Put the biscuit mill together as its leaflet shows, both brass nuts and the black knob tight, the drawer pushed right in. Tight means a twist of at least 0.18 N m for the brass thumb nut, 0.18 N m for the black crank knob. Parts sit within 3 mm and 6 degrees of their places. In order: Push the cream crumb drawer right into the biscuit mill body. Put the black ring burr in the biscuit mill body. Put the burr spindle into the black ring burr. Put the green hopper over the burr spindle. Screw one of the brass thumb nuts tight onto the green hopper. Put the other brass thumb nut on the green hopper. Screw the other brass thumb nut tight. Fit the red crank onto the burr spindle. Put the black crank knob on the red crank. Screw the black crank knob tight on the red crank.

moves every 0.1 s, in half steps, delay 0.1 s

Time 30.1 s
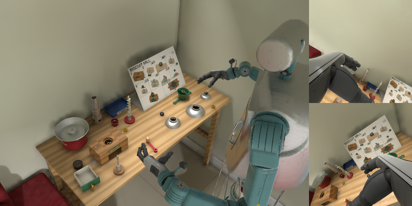C541 R573733563420536452464536586096t515488623i521606624m504606625e686724537 L508724437516527595597512480096t515512623i521394624m504394625e592738379

hold
L501498502
L500494509499504503500
L498488522498510510500
L496480536497516515500
L499474550496520522500e456496498
L502466560494526528500e445492495
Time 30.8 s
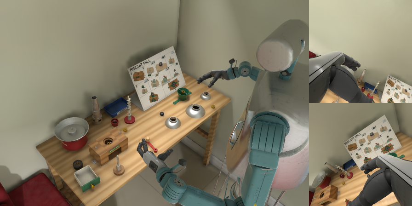C541 R573733563420536452464536586096t515488623i521606624m504606625e686724537 L508721443522530593594520472096t515512623i521394624m504394625e585738379

L507460569493530533500e433486497
L510458574489534540500e425480499
L515460576488538545500e416474499
L520462573486540550500e411466499
L523468569485542553500e410456496
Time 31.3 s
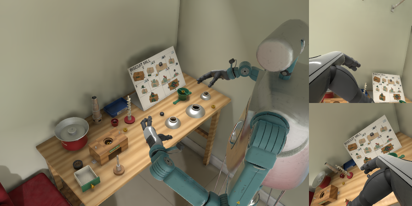C541 R573733563420536452464536586096t515488623i521606624m504606625e686724537 L511712460534546582573543446096t515512623i521394624m504394625e569734379

L523474560481542555500e409446494
L519484549479542559500e409436491
L514492535477542560500e415428488
L508500520476540558500e424420484
L497508504475536556500e432414479
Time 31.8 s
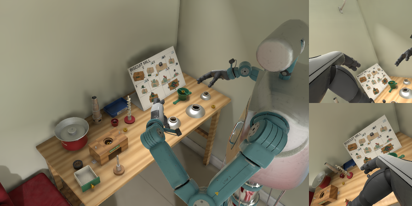C541 R573733563420536452464536586096t515488623i521606624m504606625e686724537 L517708473530575558519555419096t515512623i521394624m504394625e545719378

L485514488473534552500e444410475
L473516471474530550500e455408474
L464514458475526547500e468408469
L455512445475522543500e478412466
L450508436475520538500e487416466
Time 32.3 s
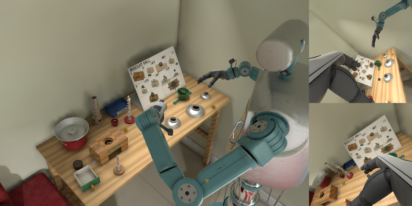C541 R573733563420536452464536586096t515488623i521606624m504606625e686724537 L511712468502594533471532410096t515512623i521394624m504394625e532696372

L449506430477516533500e496424466
L449502425479512529500e505432466
L453498423484510525500e511440465
L458496425486508521500e515450467
L464496431487506518500e516460471
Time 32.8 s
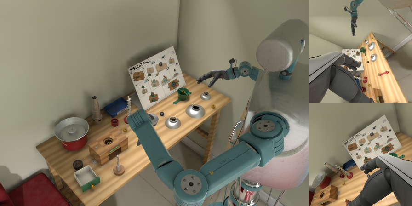C541 R573733563420536452464536586096t515488623i521606624m504606625e686724537 L496713449477596517453504412096t515512623i521394624m504394625e531676362

L469494437490504515500e515464476
L476494445492502511500e516474478
L482496457495502507500e515480481
L488498468497502506500e510486488
L492498480497500504500
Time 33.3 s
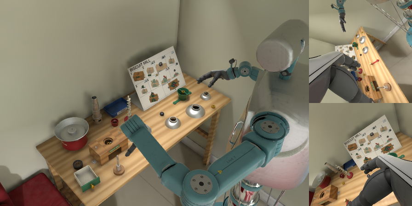C541 R573733563420536452464536586096t515488623i521606624m504606625e686724537 L488712433465593510450491414096t515512623i521394624m504394625e535668356

L495498491
L498500496498500501500
L500500500
hold
hold
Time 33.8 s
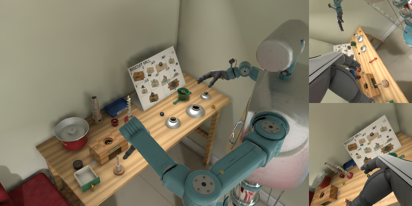C541 R573733563420536452464536586096t515488623i521606624m504606625e686724537 L487712430464593509450488414096t515512623i521394624m504394625e536667355

hold
R493500499504496500500
R481502499510490502500
R467502497516484501500e471510522
R453502497523480501500e457516530
R443500499532474501500e449514540
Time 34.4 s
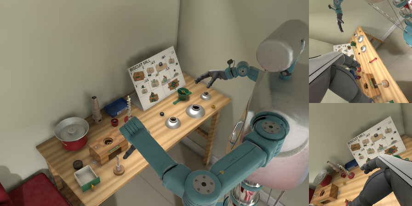C541 R568734563424540449457528586096t515488623i521606624m504606625e680726542 L487712430464593509450488414096t515512623i521394624m504394625e536667355

R436500500539468502500e441508551
R429498503547464500500e433502558
R426498510554464499500e427494563
R425494517561464500500e425486564
R428492527565464499500e425476564
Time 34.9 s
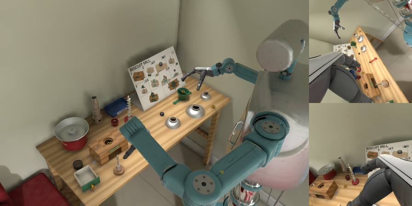C541 R552734564439560448434499575096t515488623i521606624m504606625e666726554 L487712430464593509450488414096t515512623i521394624m504394625e536667355

R432488538569464498500e427466563
R438482551571468494500e432458560
R447478562571472494500
R456474571569474493500
R465470575564478493500
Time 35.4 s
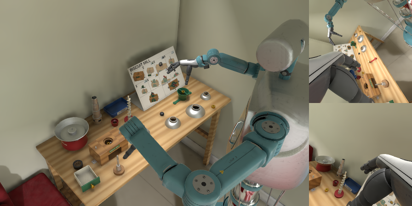C541 R536732576455587478415466539096t515488623i521606624m504606625e648717571 L487712430464593509450488414096t515512623i521394624m504394625e536667355

R475466577559484492500
R482468573552488491500e476452531
R490470566544492493500e483456527
R495474555533494494500e490466519
R497482538522496495500e493478513
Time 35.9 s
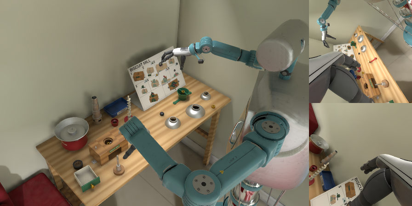C541 R530723599464591521408462505096t515488623i521606624m504606625e639703581 L487712430464593509450488414096t515512623i521394624m504394625e536667355

R500488521512498498500
R499496507
hold
R500500500500500500500
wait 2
B502503497
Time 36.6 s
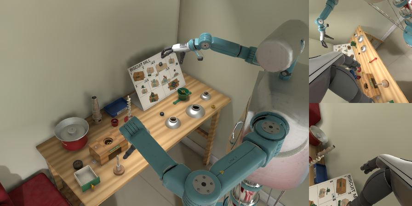C541 R530721603465590527407464501096t515488623i521606624m504606625e639701582 L487712430464593509450488414096t515512623i521394624m504394625e536667355

B506512488
B511525476
B517536465
B522544457
B525550450
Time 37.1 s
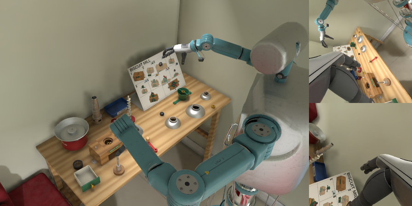C541 R533721601467590530407463509096t515488623i521606624m504606625e639701569 L475711433464593512443488419096t515512623i521394624m504394625e513667354

B527554447
B527554446
B526551449
B523546454
B519539462
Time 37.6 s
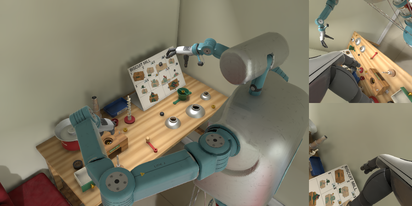C541 R537721597474590536411464527096t515488623i521606624m504606625e636701545 L447712444468593519427489432096t515512623i521394624m504394625e470667358

B514529471
B509517482
B503506493
hold
hold
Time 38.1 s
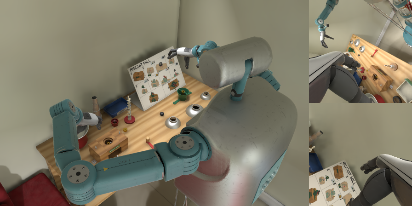C541 R538721596477590538413464534096t515488623i521606624m504606625e634701537 L437712450470593521422489438096t515512623i521394624m504394625e456667362

hold
hold
hold
hold
hold
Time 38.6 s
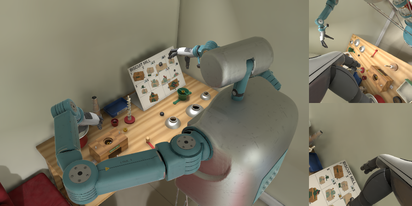C541 R539721596477590538413464534096t515488623i521606624m504606625e634701538 L438712450469593521423488438096t515512623i521394624m504394625e457667362

R500502500 L500502500
R500508500e500508500 L498510501e498516501
R500518500e500518500 L500518500e498532501
R500528500e499528503 L500526500e498542501
R498534501e499534503 L500532500e498548501
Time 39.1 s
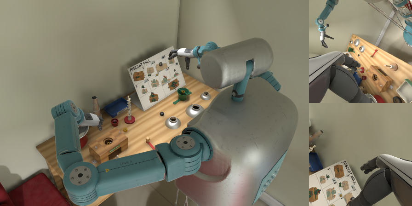C541 R539724596477590538413464534096t515488623i521606624m504606625e634704538 L438714450469593521422488438096t515512623i521394624m504394625e457673362

R498540501e499540503 L500542500e498554501
R500546500e501544502 L500548500e498556501
R500556500e503548501 L500554500e498560501
R500552500e501546502 L500552500e496558502
R500546500e501544502 L498546501e496552502
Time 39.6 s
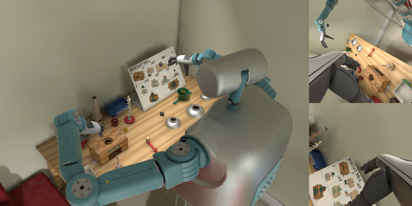C541 R539737596477590538413464534096t515488623i521606624m504606625e634716538 L438727450469593521422488438096t515512623i521394624m504394625e456688362

R500540500e502540504 L500542500e496548502
R500542500e500540504 L500542500e496548502
R500544500e500542504 L500544500e496548502
R500546500e500544504 L500544500e496548502
R500546500e500544504 L500546500e496550500
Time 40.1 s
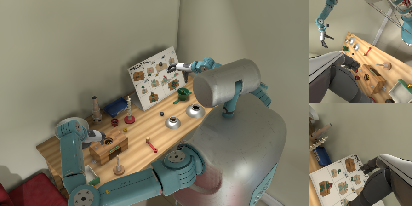C541 R539748596477590538413464534096t515488623i521606624m504606625e635727539 L437738450469593521423488438096t515512623i521394624m504394625e455701362

R500544500499500498500e500542504 L500544500499500498500e496550502
R500540500e500538504 L500540500e496546502
R500538500e502536504 L500538500e496544500
R500540500e503538505 L500540500e496544500
R500544500e503542505 L500544500e496546500
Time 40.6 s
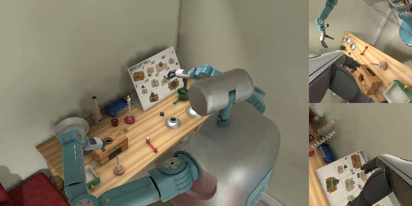C541 R539758596478590537413465534096t515488623i521606624m504606625e635736540 L437748450470593521422489438096t515512623i521394624m504394625e455711362

R498544501e503542505 L498542501e496548500
R500544500e503540505 L498544501e496548500
R500544500e505540504 L500546500e496548500
R500542500e503540505 L500542500e496546500
R501542502e503540505 L500542500e496544500
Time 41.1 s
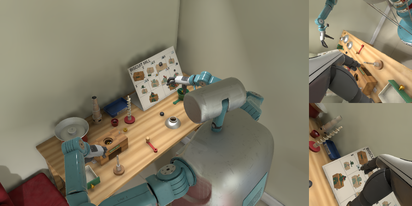C541 R539770596478590537413464534096t515488623i521606624m504606625e636747541 L437760450470593521422489438096t515512623i521394624m504394625e453723362

R500544500e503538505 L500544500e495544498
R500544500e503538505 L500542500e495544498
R500542500e503538505 L500544500e495546498
R500544500e503538505 L500544500e495546498
R500544500e504536507 L500544500e495544498
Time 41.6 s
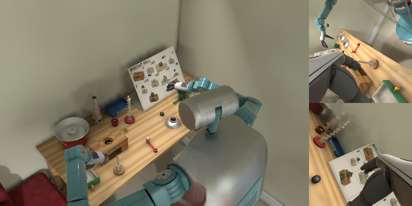C541 R539781596478590538413464534096t515488623i521606624m504606625e636757542 L437771450470593521423489438096t515512623i521394624m504394625e452735362

R500544500e505536506 L500544500e495544498
R500542500e505536506 L502544499e496544497
R500542500e505534506 L502542499e496544497
R500536500e505530506 L500536500e495542498
R500528500e506526508 L500528500e496538500
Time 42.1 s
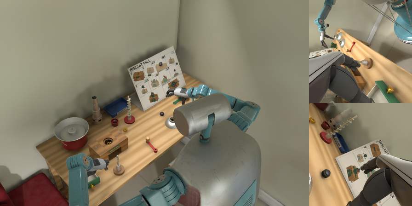C541 R539793596478590538413464534096t515488623i521606624m504606625e638766544 L438783450470593521422489438096t515512623i521394624m504394625e451747361

R499520498501500502500e505518506 L500520500501500502500e496530500
R502512499e504510503 L500512500e499518498
Re503502501 Le500508500
R502502499
L500502500
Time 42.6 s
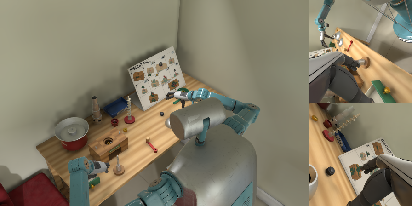C541 R539797596477590538413463534096t515488623i521606624m504606625e639770545 L438787450469593521423488438096t515512623i521394624m504394625e450753361

hold
hold
Lm500501500
L492502506502500499500t500499500i500501500
L481504515504502498500
L465506528508504498500
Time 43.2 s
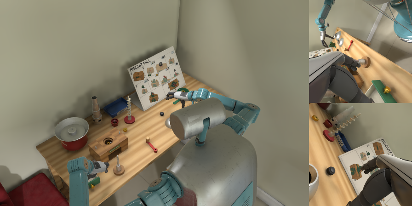C541 R539797596477590538413464534096t515488623i521606624m504606625e639770545 L436788451470593522422490438096t515511623i521396624m504395625e450755362

L453508539512504496500
L445510542513502495500
L449512540513502495500
L460510532510502497500
L473508521
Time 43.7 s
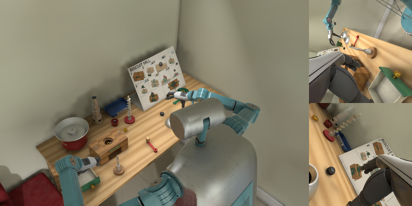C541 R539797596477590538413464534096t515488623i521606624m504606625e639770545 L425790461475591532420499440096t515511623i521395624m504395625e446762372

R500500500 L487504509503500501500
hold
L500500500500500500500
hold
hold
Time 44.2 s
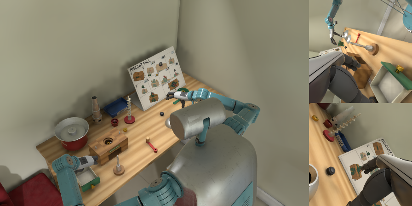C541 R539797596477590538413464534096t515488623i521606624m504606625e639770545 L422790463475591534420500440096t515511623i521395624m504395625e445764375

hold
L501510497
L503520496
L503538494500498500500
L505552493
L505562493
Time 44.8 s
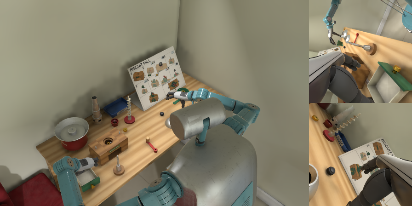C541 R539797596477590538413464534096t515488623i521606624m504606625e639770545 L423796462475591533421500439096t515511623i521395624m504395625e447765373

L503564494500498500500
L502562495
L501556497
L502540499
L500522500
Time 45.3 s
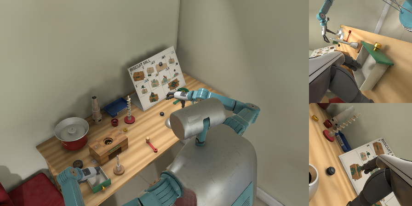C541 R539797596477590538413464534096t515488623i521606624m504606625e639770545 L423811461474591533421500439096t515511623i521395624m504395625e449769371

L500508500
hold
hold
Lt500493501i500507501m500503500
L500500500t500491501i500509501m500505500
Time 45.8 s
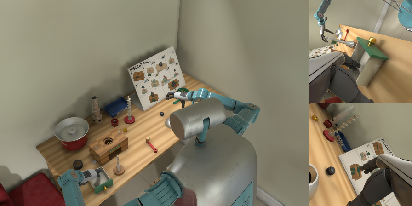C541 R539797596477590538413464534096t515488623i521606624m504606625e639770545 L423814461474591533421500439096t515511623i521396624m504395625e449770371

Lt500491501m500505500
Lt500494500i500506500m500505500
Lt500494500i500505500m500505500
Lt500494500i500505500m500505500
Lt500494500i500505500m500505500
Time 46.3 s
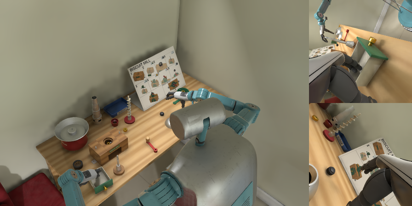C541 R539797596477590538413464534096t515488623i521606624m504606625e639770545 L423814461474591533421500439078t515498624i521408625m504403625e449770371

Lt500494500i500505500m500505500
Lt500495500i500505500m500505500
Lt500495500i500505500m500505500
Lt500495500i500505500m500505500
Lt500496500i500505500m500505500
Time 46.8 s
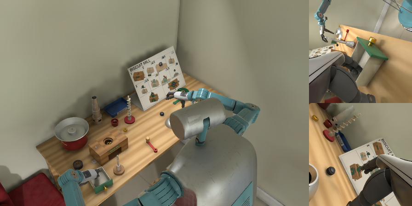C541 R539797596477590538413464534096t515488623i521606624m504606625e639770545 L423814461474591533421500439063t515490624i521416625m504410625e449770371

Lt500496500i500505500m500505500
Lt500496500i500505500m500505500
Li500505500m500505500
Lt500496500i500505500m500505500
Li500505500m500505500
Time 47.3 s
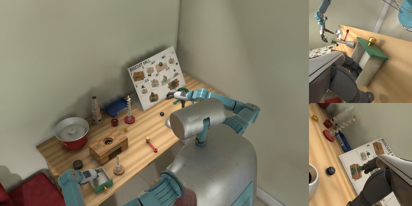C541 R539797596477590538413464534096t515488623i521606624m504606625e639770545 L423814461474591533421500439048t516484624i521424625m504419625e449770371

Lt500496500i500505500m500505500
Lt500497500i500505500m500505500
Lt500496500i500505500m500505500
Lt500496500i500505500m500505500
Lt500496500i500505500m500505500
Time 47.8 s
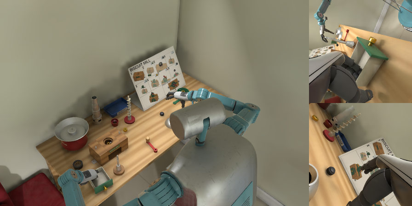C541 R539797596477590538413464534096t515488623i521606624m504606625e639770545 L423814461474591533421500439035t516479624i521432625m504426625e449770371

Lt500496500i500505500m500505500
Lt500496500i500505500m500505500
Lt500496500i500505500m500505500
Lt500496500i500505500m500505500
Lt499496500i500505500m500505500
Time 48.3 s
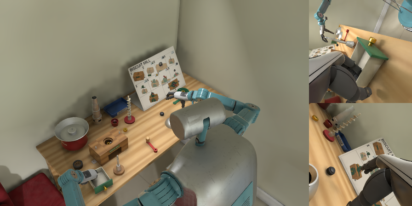C541 R539797596477590538413464534096t515488623i521606624m504606625e639770545 L423814461474591533421500439023t516474624i521438625m504433625e449770371

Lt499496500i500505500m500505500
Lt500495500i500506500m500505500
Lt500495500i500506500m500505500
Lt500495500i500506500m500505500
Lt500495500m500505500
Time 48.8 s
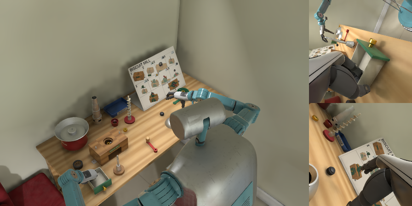C541 R539797596477590538413464534096t515488623i521606624m504606625e639770545 L423814461474591533421500439009t515467624i521446626m504441625e449770371

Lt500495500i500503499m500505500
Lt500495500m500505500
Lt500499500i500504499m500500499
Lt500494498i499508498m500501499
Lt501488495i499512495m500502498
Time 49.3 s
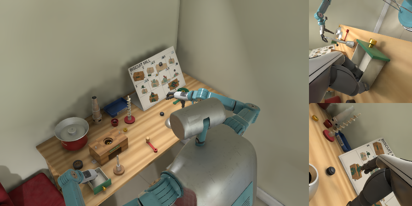C541 R539797596477590538413464534096t515488623i521606624m504606625e639770545 L423814461474591533421500439001t515464625i521448626m504447625e449770371

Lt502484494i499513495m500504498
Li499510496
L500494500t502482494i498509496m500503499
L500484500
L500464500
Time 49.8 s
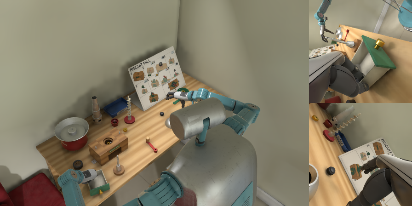C541 R539797596477590538413464534096t515488623i521606624m504606625e639770545 L423813461474591533421500439000t514464624i520452625m504448624e449770371

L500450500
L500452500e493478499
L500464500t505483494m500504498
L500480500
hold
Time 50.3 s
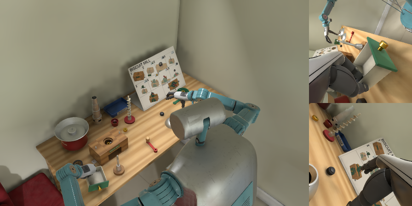C541 R539797596477590538413464534096t515488623i521606624m504606625e639770545 L423802461474591533421500439000t513464624i520453624m504448624e448766371

L500500500
hold
hold
L496506500501500497500
L492512502501500493500t505482494i500507497
L488522502502500487500
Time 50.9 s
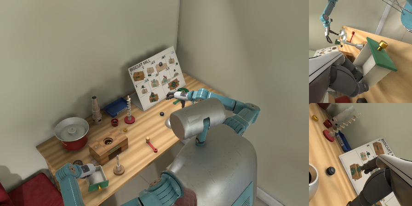C541 R539797596477590538413464534096t515488623i521606624m504606625e639770545 L423803461475591534421501439000t513464624i520453624m504448624e448766371

L481528503502500483500
L480532504502500483500
L481532503503500485500
L488528502502498490500
L494520501499498494500
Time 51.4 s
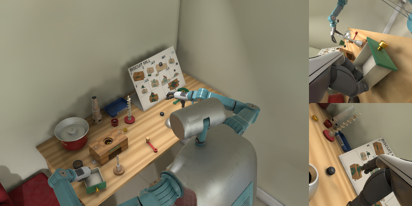C541 R539797596477590538413464534096t515488623i521606624m504606625e639770545 L419812462488593536422514439000t514464624i520453625m504448624e447772378

L498512501
L500508500500500500500
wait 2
Lt505486495i500505498
Lt502495499i500502500m500501500
Lt500501500i500499500m500499500
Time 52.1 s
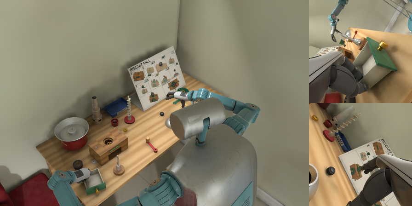C541 R539797596477590538413464534096t515488623i521606624m504606625e639770545 L418814462489593536423515438000t514464624i520452625m504448624e447773379

Lt500501500i500499500m500499500
Lt500502500i500499501m500498500
Lt500502500i499498501m500497500
Lt501505500i499493500m500494500
Lt501510499i500486500m500489500
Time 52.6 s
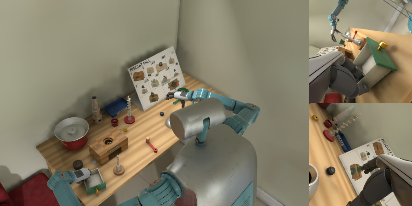C541 R539797596477590538413464534096t515488623i521606624m504606625e639770545 L418814462489593535423515438005t513467625i520449626m504444624e447773379

Lt501509500i501484501m500489501
Lt501505500i501487500m500492501
Lt501501500
Li501498499
Lm500499500
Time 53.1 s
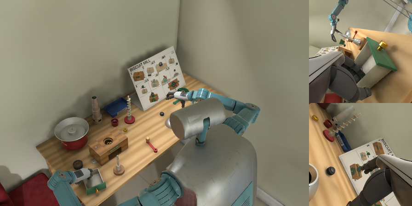C541 R539797596477590538413464534096t515488623i521606624m504606625e639770545 L418814462489593535423515438028t515475624i520433626m504433625e447773379

hold
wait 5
L500492500
L500482500t500503500i500496500m500497500
L504468498501502502500t500508500i500491500m500491500
L510454497500506504500t500503500i500497500m500497500
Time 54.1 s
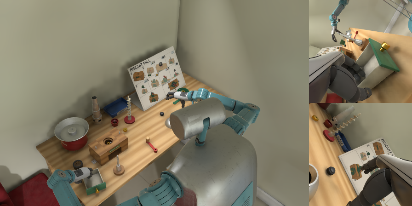C541 R539797596477590538413464534096t515488623i521606624m504606625e639770545 L419810462489593536422514439035t515478624i521428625m504428625e447772378

L521436493500512509500t500506500i500495500m500494500
L535424489499518514500t500509500i500491500m500492500
L544426486498522517500t500515500i500485500m500486500
L548440484498522517500t500517500i500483500m500483500e500466475
L540460486499516512500t500518500i500485500m500482500
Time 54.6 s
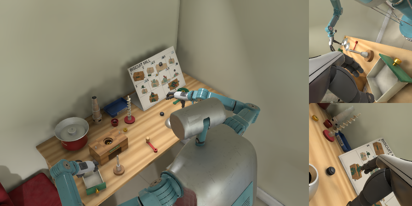C541 R539797596477590538413464534096t515488623i521606624m504606625e639770545 L426794459483591537414504450060t515491624i521415625m504416626e446766374

L528476490499510507500t501518499i500484499m500482500
L516490496i500488499
L504496500500502500500
L500500500
hold
